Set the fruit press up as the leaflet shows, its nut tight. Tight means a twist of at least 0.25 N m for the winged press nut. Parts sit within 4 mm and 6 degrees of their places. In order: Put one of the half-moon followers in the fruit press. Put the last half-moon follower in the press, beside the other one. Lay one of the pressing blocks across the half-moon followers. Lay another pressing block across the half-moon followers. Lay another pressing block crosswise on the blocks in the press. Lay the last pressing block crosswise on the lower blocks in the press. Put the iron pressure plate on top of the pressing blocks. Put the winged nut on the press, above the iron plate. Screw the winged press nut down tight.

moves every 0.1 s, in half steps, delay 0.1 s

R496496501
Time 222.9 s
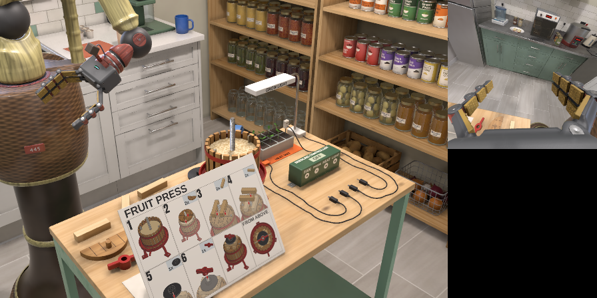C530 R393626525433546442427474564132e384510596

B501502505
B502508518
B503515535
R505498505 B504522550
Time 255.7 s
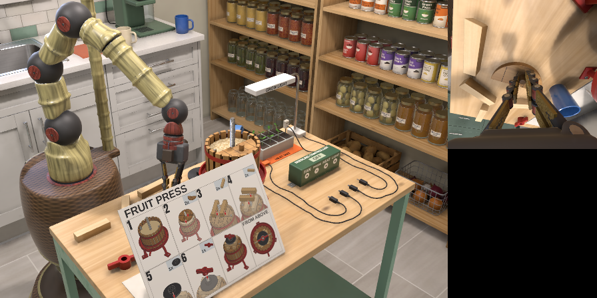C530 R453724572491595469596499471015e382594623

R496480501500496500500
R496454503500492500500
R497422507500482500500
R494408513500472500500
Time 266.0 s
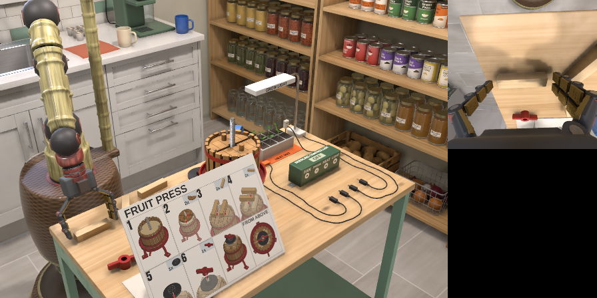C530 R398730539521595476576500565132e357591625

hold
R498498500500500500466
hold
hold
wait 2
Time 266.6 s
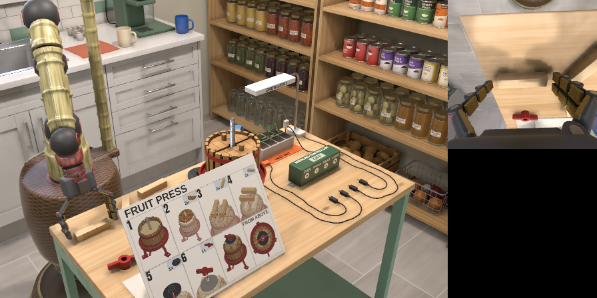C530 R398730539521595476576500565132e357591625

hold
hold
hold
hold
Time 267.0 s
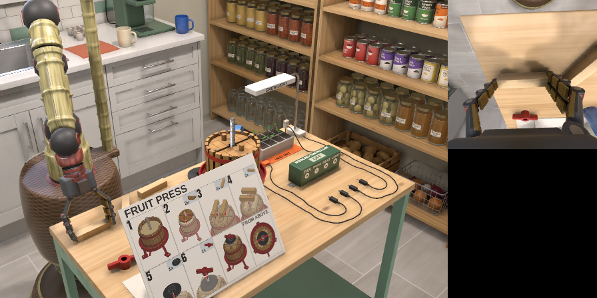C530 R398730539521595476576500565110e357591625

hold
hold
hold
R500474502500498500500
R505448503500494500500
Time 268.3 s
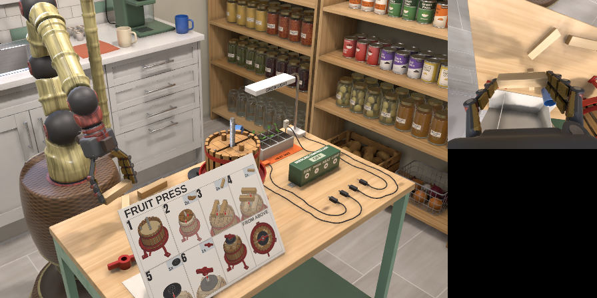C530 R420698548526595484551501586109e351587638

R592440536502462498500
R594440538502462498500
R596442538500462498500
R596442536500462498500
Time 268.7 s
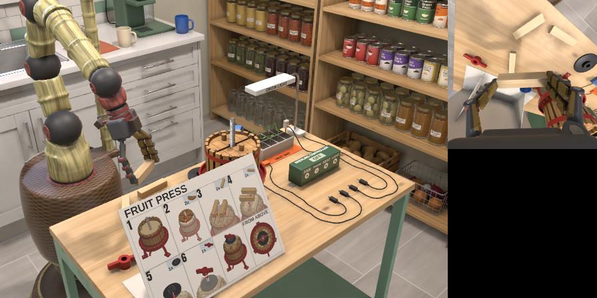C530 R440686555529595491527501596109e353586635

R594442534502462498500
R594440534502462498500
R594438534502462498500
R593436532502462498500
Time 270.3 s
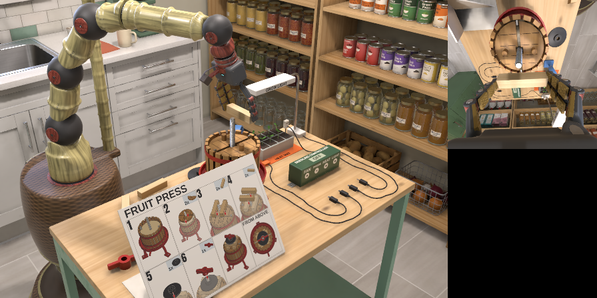C530 R510655586524595519437500578109e397593615

R493554483
R491534485
R495514493
hold
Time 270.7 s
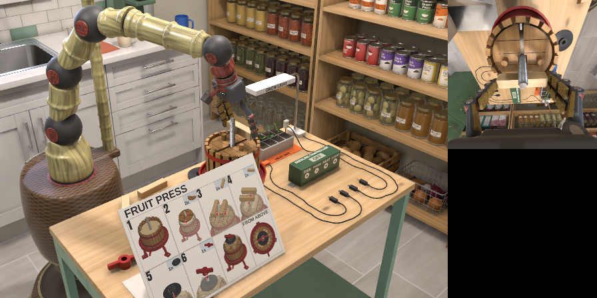C530 R510669584524595520436500577109e398594614

hold
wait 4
R494496499
hold
hold
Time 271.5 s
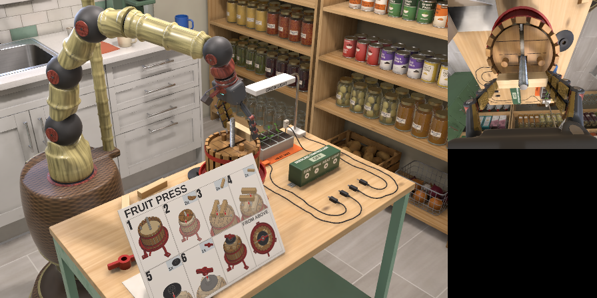C530 R510669584524595520436500577109e398595614

hold
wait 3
R494506503
R492516503
R494522503
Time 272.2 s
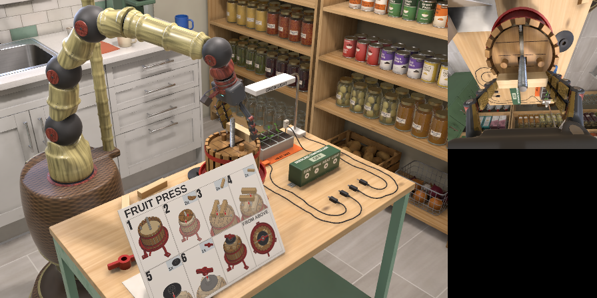C530 R510670584524595520436500577109e398594614

R496518501
R498516500
R496512501
R496506501
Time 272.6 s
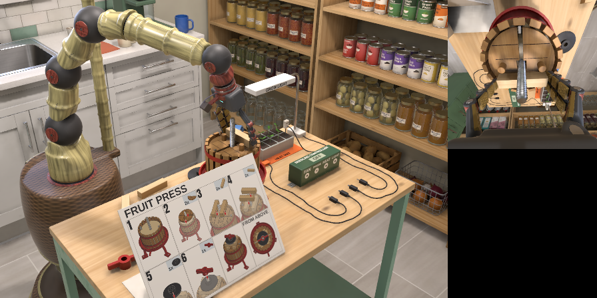C530 R510675584524595520436500577109e398595614

R496500501
hold
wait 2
R498498500500500500513
hold
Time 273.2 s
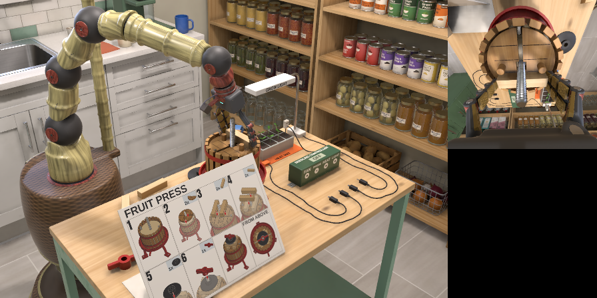C530 R509676584524595520436500577109e398595614

hold
R496498501
hold
hold
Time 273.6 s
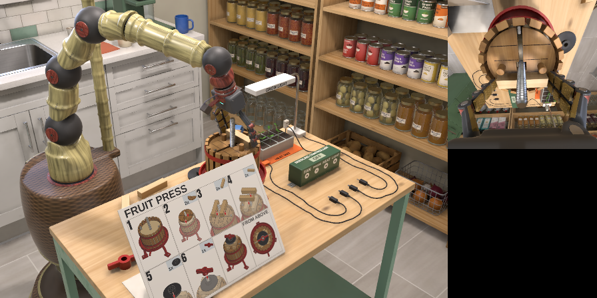C530 R510676584524595520436500577121e398595614

R496492499
R495476497
R493458495
R491450496
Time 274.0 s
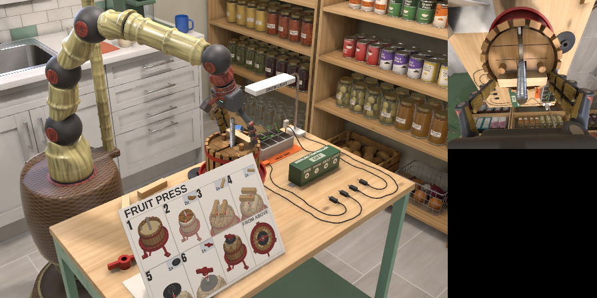C530 R509673584524595520436500577122e398595614

R491456497
R494472499
hold
hold
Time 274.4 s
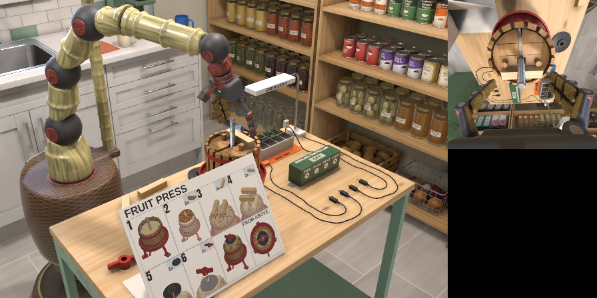C530 R508666583524595520436500577122e396594614

hold
hold
R490478492496496499460
R482462479494492499460
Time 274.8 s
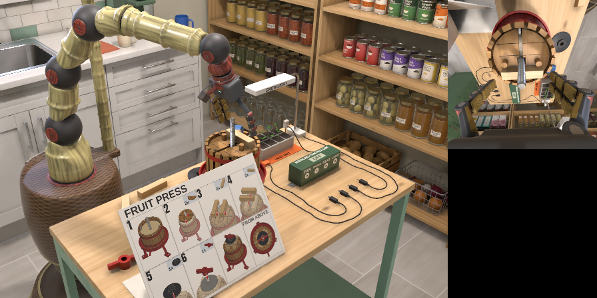C530 R508666583524595520436500576122e396594614

R459456463490488500460
R434470449488484500500
R413490449484480501460
R404508454482478501460
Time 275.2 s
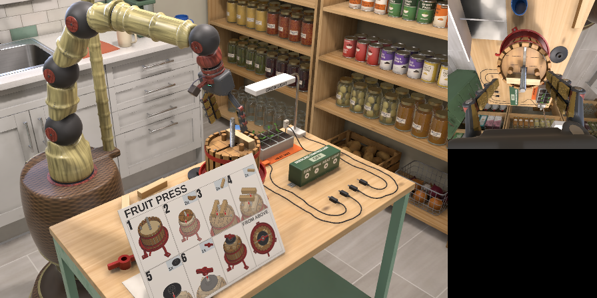C530 R499660574522596515428506569106e391591614

R402522465480476502465
R399532471480474504500
R398538478481474506500
R399544484479472508500
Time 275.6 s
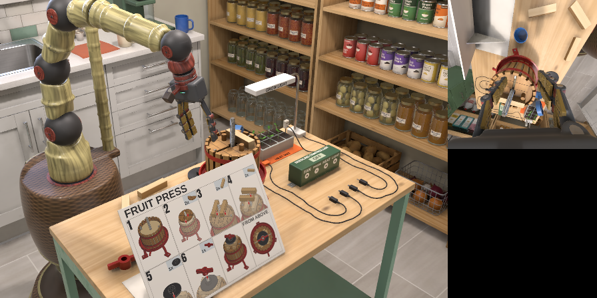C530 R478665567520598506417514554070e378587619

R403548489479472508500
R403550493479472508500
R404552497481472507500
R407554501481472509500
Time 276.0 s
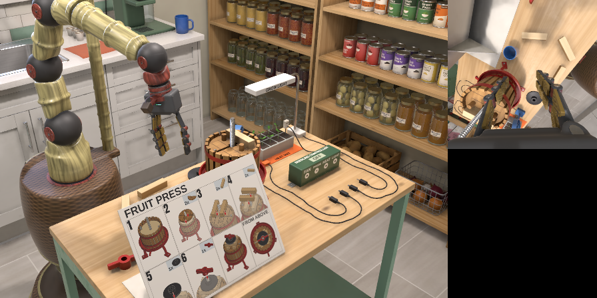C530 R458676565516599495407517533067e365586626

R410560506481472509500
R412562510479472510500
R413562514482474511500
R416564517484476511500
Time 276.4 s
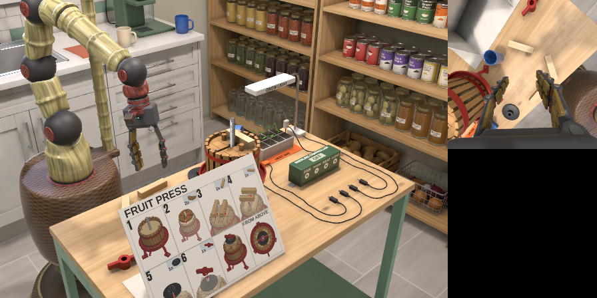C530 R440689566512598484402514511067e353586635

R420568520484476511500
R425572526484476511500
R434572528486480511500
R446570528490482510500
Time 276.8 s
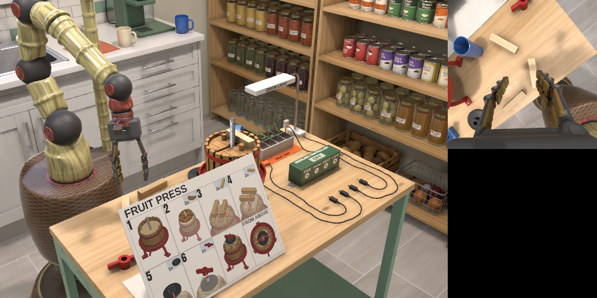C530 R423704571509596474401507492067e343588642

R462560523494486509500
R477548516495490507500
R487532508496494503500
R494520503
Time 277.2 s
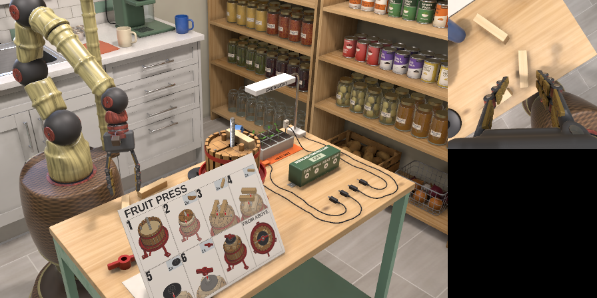C530 R417717575506595470402501482067e341590642

R496508503500500500500
hold
hold
hold
R497524492500498500460
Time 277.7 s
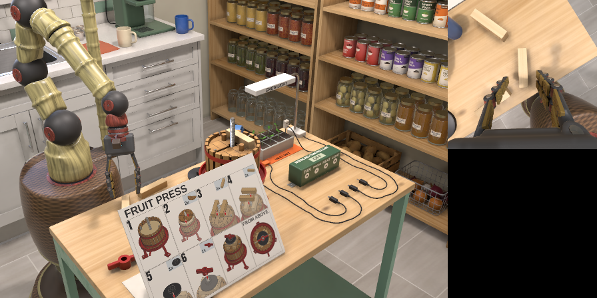C530 R416719575506595469402500482067e342591642

R496548487500498500460
R496546487500498500460
R499524492
R498506498498500500460
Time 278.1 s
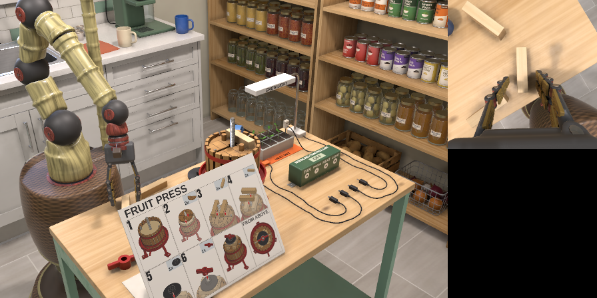C530 R416726574506595470402500481064e348591638

R496500501500500500461
R498498500500500500500
hold
hold
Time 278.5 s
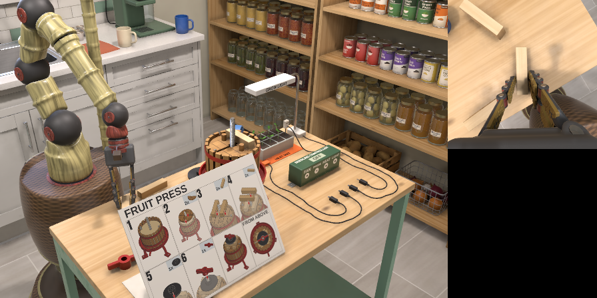C530 R416728573506595469402500481028e349591638

hold
hold
hold
R498474500
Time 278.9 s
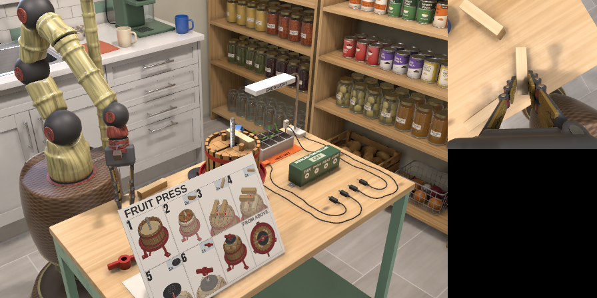C530 R416728573506595469402500481025e349591637

R502446500500498500500
R516420501500494498500
R531408505500490500500
R550404505500486500500
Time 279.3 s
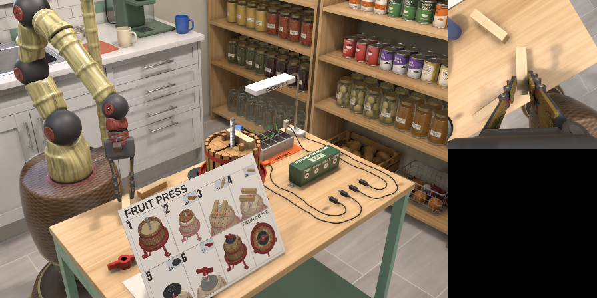C530 R418719573507595469402500479025e344590641

R562406505500486500500
R570410506500484500500
R572414507500484500500
R577418508502482500500
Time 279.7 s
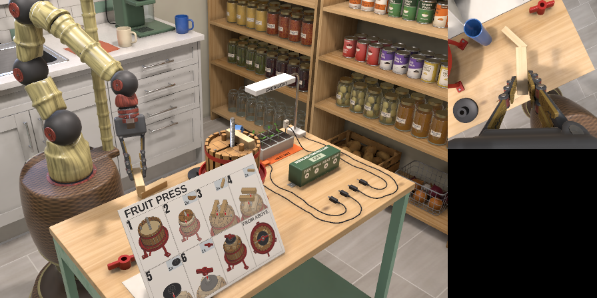C530 R430700574509595470405500469025e342588641

R579420508502482498500
R583422507500482498500
R583426507500482498500
R587430509500482498500
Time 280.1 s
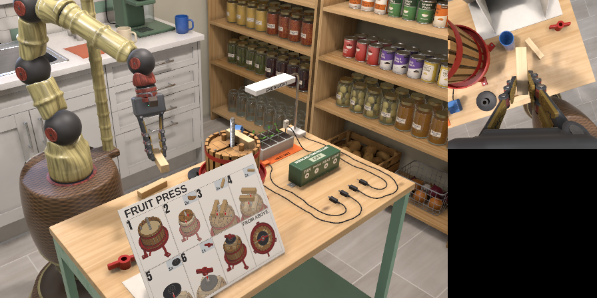C530 R447683576513595472410500457025e348585637

R589432508500482498500
R591436508500482498500
R593440510500484498500
R595450509500484498500
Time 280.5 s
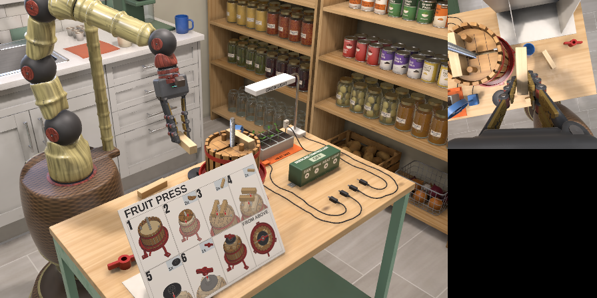C530 R467669578516595473416499446025e359584632

R596460511500486498500
R585486509500488498500
R566508506500490498500
R537522503
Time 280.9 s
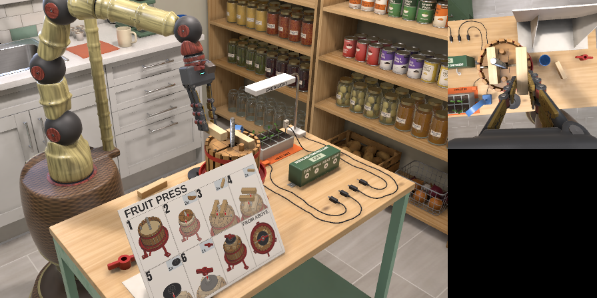C530 R487662580519595475422499438025e374585628

R512522500500496498500
R498514500
hold
hold
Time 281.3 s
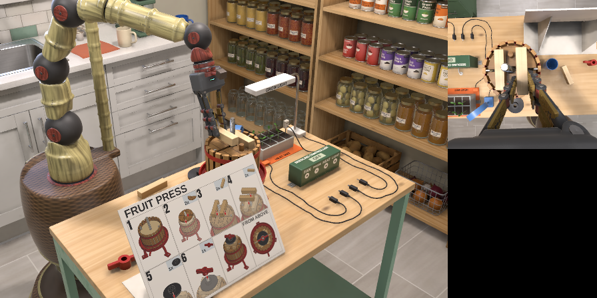C530 R492667580520595476424499435025e378587627

hold
hold
hold
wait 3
R501504496
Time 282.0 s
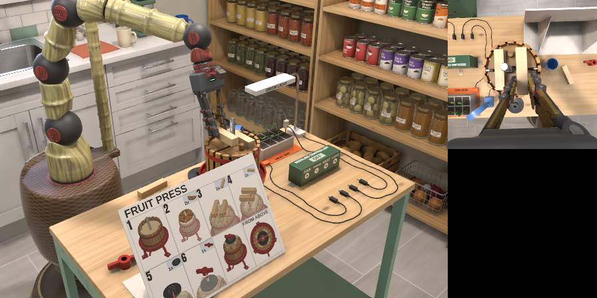C530 R492667581520595476424500435025e379587627

R504514491
R503524491
R499524496
R496518501500500498500
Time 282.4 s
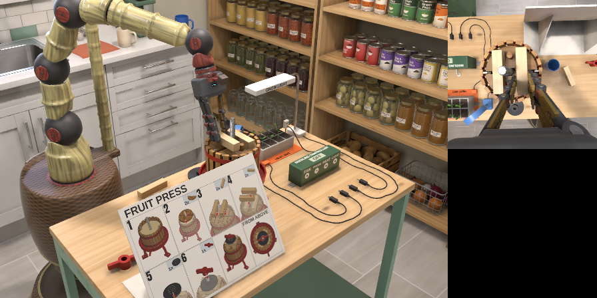C530 R494671579520595476424499435025e380587626

R496512501
R496506501
R498502500
R498500500
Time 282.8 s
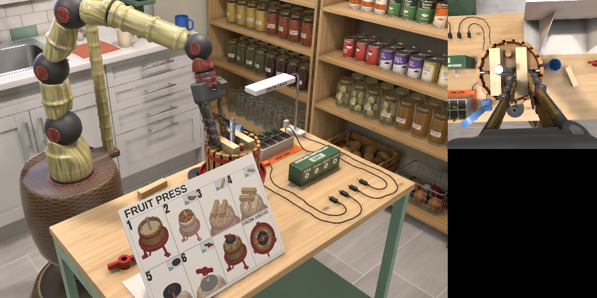C530 R493674579520595476424500435025e380588626

hold
hold
R498500500500500500510
R498500500500500500507
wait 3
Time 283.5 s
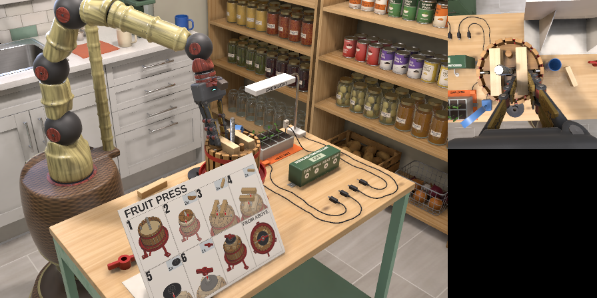C530 R493674579520595476424500435025e381588626

hold
hold
hold
R494488501
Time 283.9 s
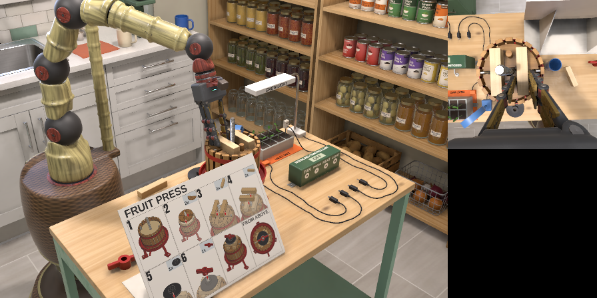C530 R494674579520595476424500435032e381588626

R492470503
R493454505
R491450506
R495462505
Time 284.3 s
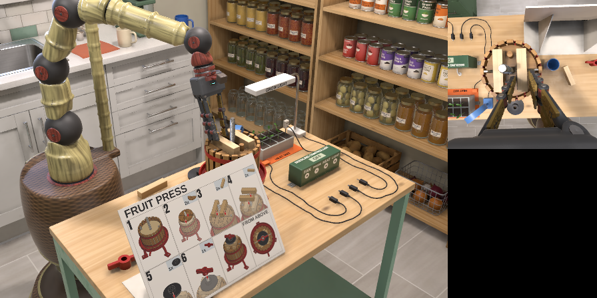C530 R493670580520595476424500435032e379587626

hold
R498496500
hold
hold
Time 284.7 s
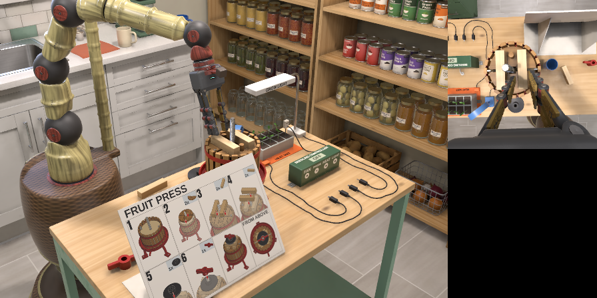C530 R493665580520595476424500435032e378586627

R491480497503510495535
R484468493505520493500
R469470485506530491500
R457484477508534490500
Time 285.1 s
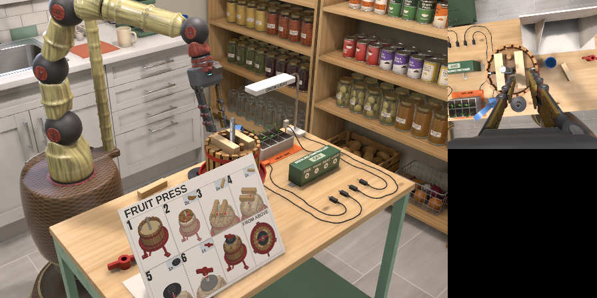C530 R491662579521595476418504443032e377586627

R455498474510536490500
R455510474510536490500
R457516477508536490500
R460518479508536490500
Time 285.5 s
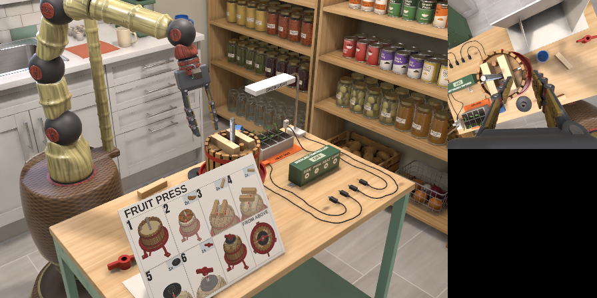C530 R482663574522595478407514467052e370585628

R462518478508536490500
R464518478510536490500
R466520480511536492500
R466520482511536492500
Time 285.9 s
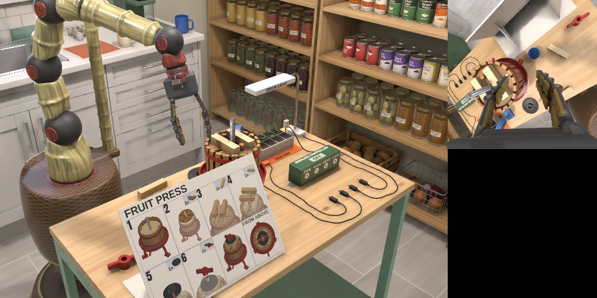C530 R474667569523595478403522493067e365585629

R466520482508536490500
R467520484508536490500
R469522483510538490500
R471522483511538492500
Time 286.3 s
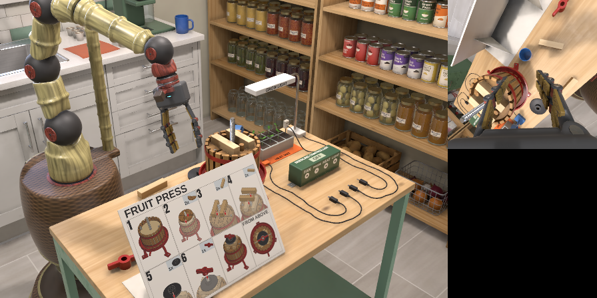C530 R469671566524595479405528517067e362585630

R470522481511536492500
R471522483510536490500
R469522483510536490500
R469522485509536492500
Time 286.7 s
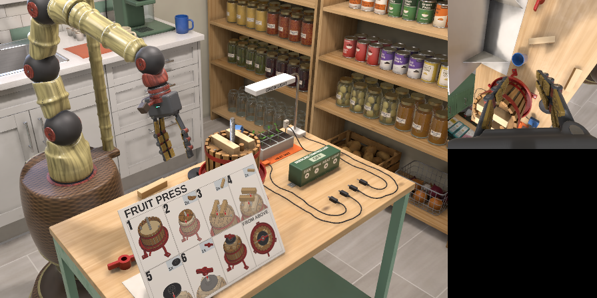C530 R462678562525595480418532548067e360585630

R471524485509536492500
R473524485511536492500
R472524483511536492500
R472524483511536492500
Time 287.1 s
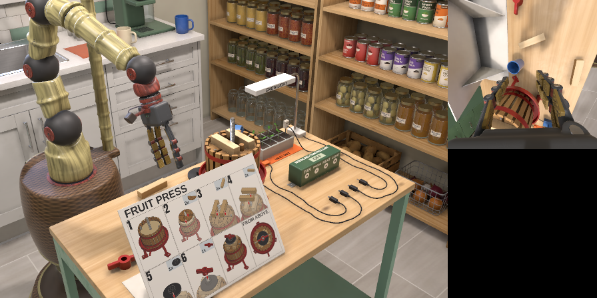C530 R457683559525595481436531570067e359585630

R473524485510536490500
R473526485510536490500
R473526485511536492500
R473528485511536492500
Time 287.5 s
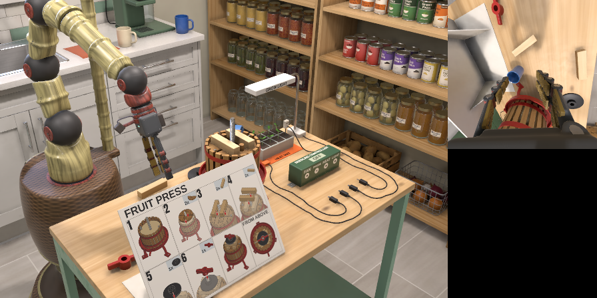C530 R452689555527595481459529586067e358586630

R473528485511536492500
R473528485511536492500
R473528485511536492500
R473532485513536492500
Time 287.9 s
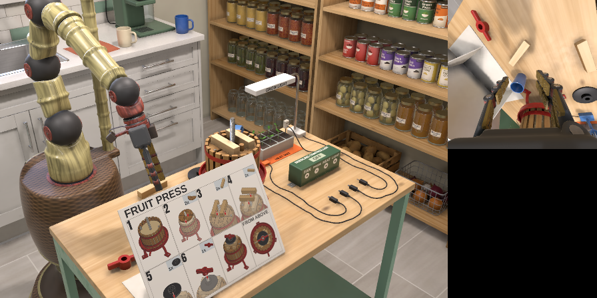C530 R447696552527595482485523596067e358587630

R475532484513536492500
R475534484511536492500
R475536484511536492500
R475540484511536494500
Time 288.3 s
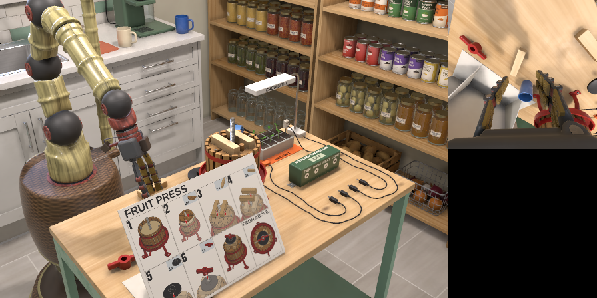C530 R442704548528594483512514598067e360587628

R479542484511536494500
R481546485511534492500
R486542488511530492500
R488536492509526494500
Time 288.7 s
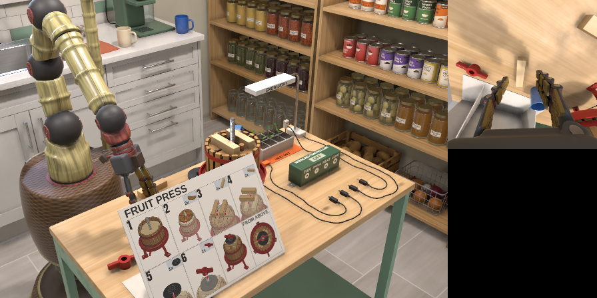C530 R438713545529594484537504593067e362589623

R495526493506518497500
R497518496
R498508500500502500500
hold
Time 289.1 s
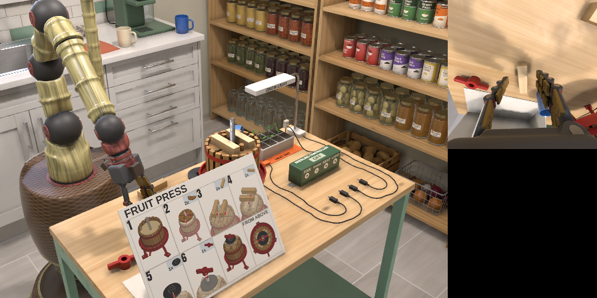C530 R437719544529594484547500588067e365590620

hold
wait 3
R500496500
hold
hold
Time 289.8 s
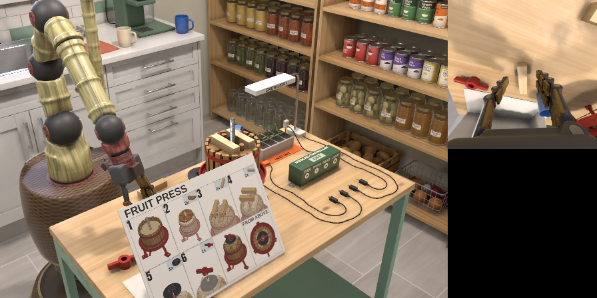C530 R437719544529594484547500588067e365590620

R498498500
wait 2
R502522498500500500460
R507546495500502500460
R507546495500502500460
